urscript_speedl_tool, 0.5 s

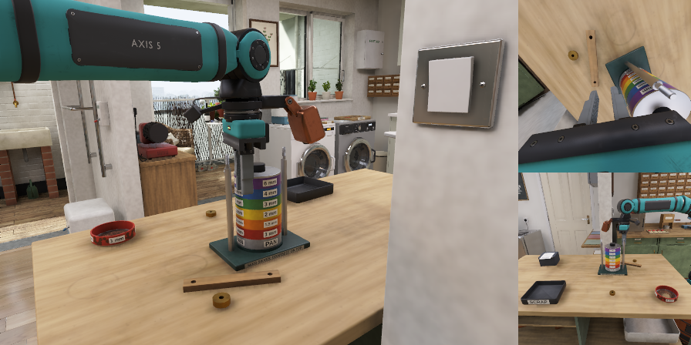R -31 166 595, 0 100 0, -33 0 94, 23. Base. Camera 342, -1 23 97, 100 2 0

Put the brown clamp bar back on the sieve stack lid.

speedl(in_tool([0.054, -0.042, 0.187, -0.01, -0.01, 0.28]), a=5)
rq_move(153)
set_base([0.000, 0.000, 0.000])
